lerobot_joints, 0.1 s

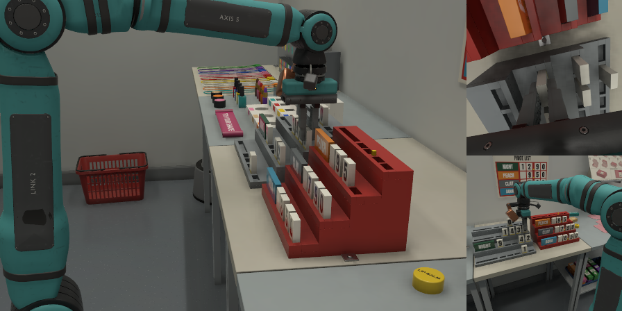R joints -31 -1 101 0 80 -76, 558 305 112, 0 0 -100, -95 -30 0, 11. Camera 624 -823 432, -19 93 -31, 98 20 -1
{"j1.pos": -31.5, "j2.pos": -1.1, "j3.pos": 100.8, "j4.pos": 0.0, "j5.pos": 80.4, "j6.pos": -76.2, "grip.pos": 10}

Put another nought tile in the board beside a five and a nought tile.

{"j1.pos": -31.5, "j2.pos": -1.3, "j3.pos": 99.7, "j4.pos": 0.0, "j5.pos": 81.7, "j6.pos": -76.2, "grip.pos": 0}
